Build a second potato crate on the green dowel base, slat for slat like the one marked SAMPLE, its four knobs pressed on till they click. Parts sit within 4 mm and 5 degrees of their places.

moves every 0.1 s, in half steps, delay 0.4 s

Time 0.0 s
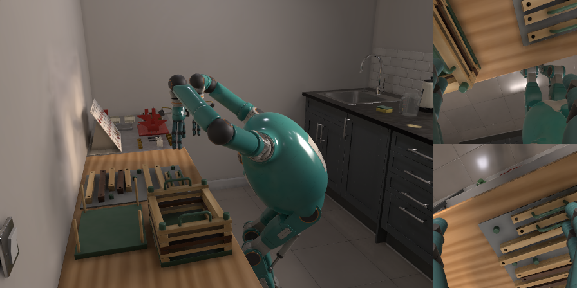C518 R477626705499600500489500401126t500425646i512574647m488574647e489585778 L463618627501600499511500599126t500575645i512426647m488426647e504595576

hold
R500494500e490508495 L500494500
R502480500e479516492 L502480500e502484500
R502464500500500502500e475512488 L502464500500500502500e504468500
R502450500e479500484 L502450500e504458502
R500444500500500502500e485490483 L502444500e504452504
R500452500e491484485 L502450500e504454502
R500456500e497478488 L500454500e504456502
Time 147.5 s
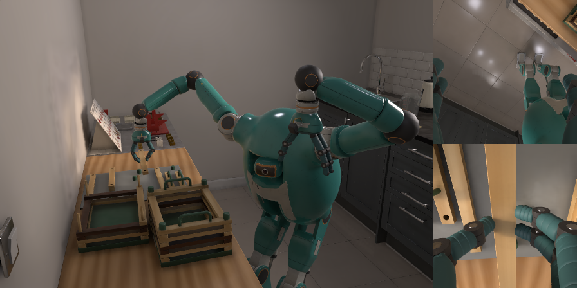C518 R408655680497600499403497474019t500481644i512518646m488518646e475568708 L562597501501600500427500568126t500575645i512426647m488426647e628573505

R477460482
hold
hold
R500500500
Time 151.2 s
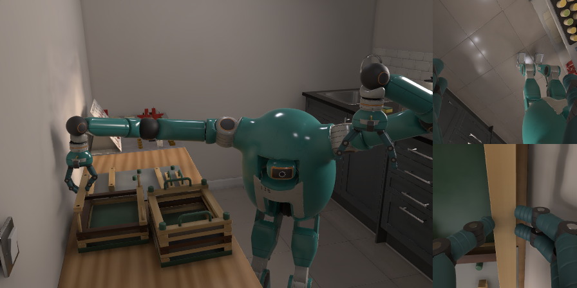C518 R375646572496600498403495477019t500481644i512518646m488517646e431604624 L607597505501600500408500539126t500575645i512426647m488426647e667573532

R498500500
hold
R498500500
hold
hold
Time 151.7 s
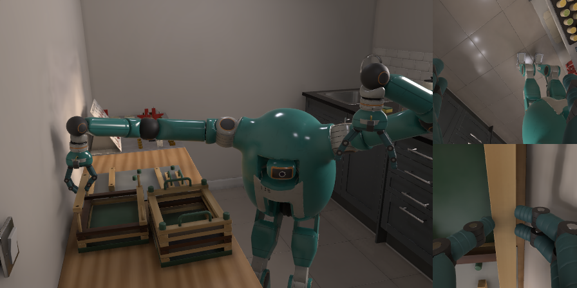C518 R375646572495600498403494477019t500481644i512518646m488517646e431604624 L607597505501600500408500539126t500575645i512426647m488426647e667573532

hold
R502506500502500498500
R502512500504500494500
R502514500
R500516500
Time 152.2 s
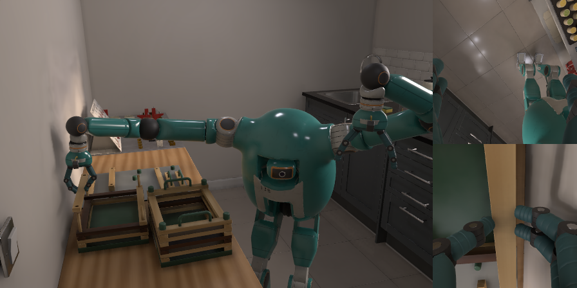C518 R375646572495600498403494477019t500481644i512518646m488517646e431604624 L607597505501600500408500539126t500575645i512426647m488426647e667573532

R500528500e501504512
R500542500
R500556502
R500566500
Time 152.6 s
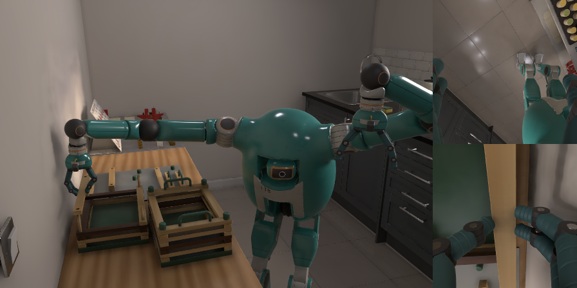C518 R375648572497600500403497477019t500481644i512518646m488517646e431605622 L607597505501600500408500539126t500575645i512426647m488426647e667573532

R500554500
R502536498
R502516498
R500506500
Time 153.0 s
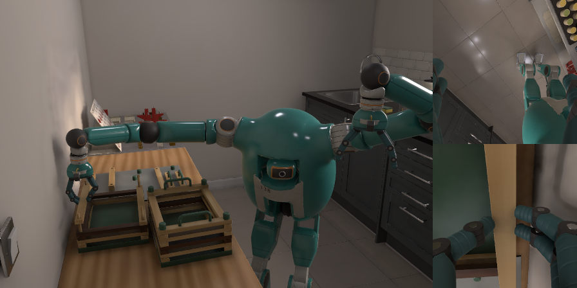C518 R375658572497600500403497477019t500481644i512518646m488517646e431607624 L607597505501600500408500539126t500575645i512426647m488426647e667573532

hold
hold
Rt500521492i500482493m500482493
Rt500507498i500494498m500494498
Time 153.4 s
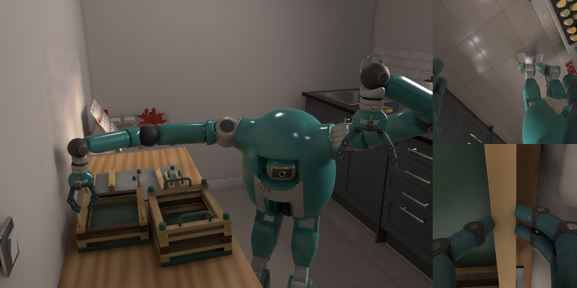C518 R375665572497600500403497477019t500481644i512518646m488517646e430611625 L607597505501600500408500539126t500575645i512426647m488426647e667573532

Rt500499500i500501500m500501500
Rt500498500i500502500m500502500
Rt500497500i500503500m500503500
Ri500503500m500503500
hold
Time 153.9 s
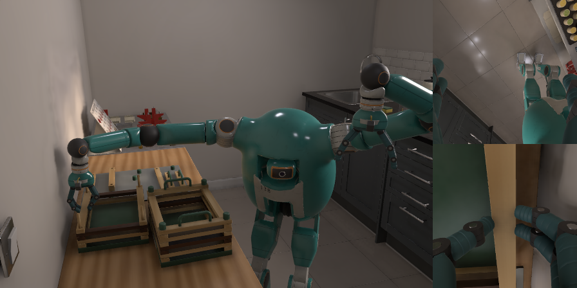C518 R375665572497600500403497477020t500480645i512518646m488518646e431611625 L607597505501600500408500539126t500575645i512426647m488426647e667573532

Ri500503500m500503500
Rt500499500m500503500
Rt500498500
R502496502i500501500
R507474513
